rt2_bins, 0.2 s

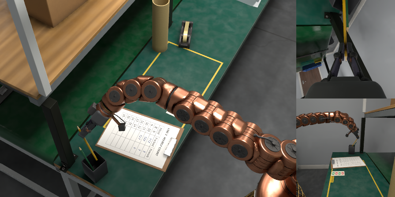R 841 264 207, 43 55 -71, -42 82 38, 6. Camera 210 864 1521, 30 -52 -80, -87 -50 -1

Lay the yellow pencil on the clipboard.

0 130 123 142 134 139 110 237
